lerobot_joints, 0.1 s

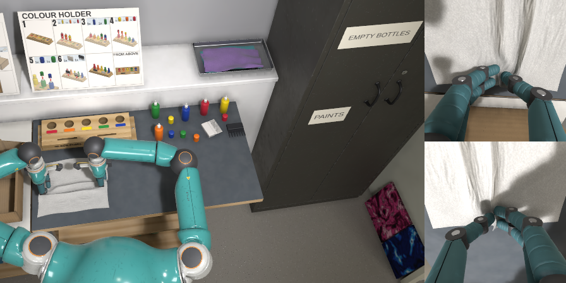R joints 133 25 -75 87 98 -92 79, 452 116 18, 2 1 -100, 98 21 2, 0, tips 0 -9 147, 12 6 148, -12 9 147. L joints 118 105 -73 129 -75 87 -115, 411 313 18, 2 0 -100, -98 -21 -2, 4, tips 0 17 147, 12 -1 147, -12 -7 147. Torso joints 274. Base. Camera -351 -148 1526, 55 -8 -83, 1 -99 11
{"right_j1.pos": 132.8, "right_j2.pos": 25.4, "right_j3.pos": -74.5, "right_j4.pos": 87.0, "right_j5.pos": 97.7, "right_j6.pos": -92.4, "right_j7.pos": 78.6, "right_grip.pos": 0, "right_thumb_x.pos": 0.0, "right_thumb_y.pos": -8.6, "right_thumb_z.pos": 146.6, "right_index_x.pos": 11.5, "right_index_y.pos": 6.0, "right_index_z.pos": 147.6, "right_middle_x.pos": -11.5, "right_middle_y.pos": 9.5, "right_middle_z.pos": 146.8, "left_j1.pos": 117.5, "left_j2.pos": 104.7, "left_j3.pos": -73.1, "left_j4.pos": 129.3, "left_j5.pos": -74.9, "left_j6.pos": 86.8, "left_j7.pos": -115.2, "left_grip.pos": 3, "left_thumb_x.pos": 0.0, "left_thumb_y.pos": 17.0, "left_thumb_z.pos": 146.6, "left_index_x.pos": 11.5, "left_index_y.pos": -1.2, "left_index_z.pos": 147.4, "left_middle_x.pos": -11.5, "left_middle_y.pos": -6.6, "left_middle_z.pos": 147.4, "t1.pos": 274.1, "forward.pos": 0.0, "left.pos": 0.0, "turn_left.pos": 0.0}

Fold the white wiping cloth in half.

{"right_j1.pos": 132.7, "right_j2.pos": 25.3, "right_j3.pos": -74.7, "right_j4.pos": 86.8, "right_j5.pos": 97.5, "right_j6.pos": -92.3, "right_j7.pos": 78.5, "right_grip.pos": 0, "right_thumb_x.pos": 0.0, "right_thumb_y.pos": 3.2, "right_thumb_z.pos": 141.7, "right_index_x.pos": 11.5, "right_index_y.pos": -2.3, "right_index_z.pos": 143.8, "right_middle_x.pos": -11.5, "right_middle_y.pos": 2.2, "right_middle_z.pos": 143.8, "left_j1.pos": 117.1, "left_j2.pos": 104.7, "left_j3.pos": -73.5, "left_j4.pos": 129.3, "left_j5.pos": -75.3, "left_j6.pos": 86.3, "left_j7.pos": -115.4, "left_grip.pos": 0, "left_thumb_x.pos": 0.0, "left_thumb_y.pos": 9.0, "left_thumb_z.pos": 145.5, "left_index_x.pos": 11.5, "left_index_y.pos": 0.4, "left_index_z.pos": 146.9, "left_middle_x.pos": -11.5, "left_middle_y.pos": -5.5, "left_middle_z.pos": 146.4, "t1.pos": 273.8, "forward.pos": 0.0, "left.pos": -0.1, "turn_left.pos": 0.0}
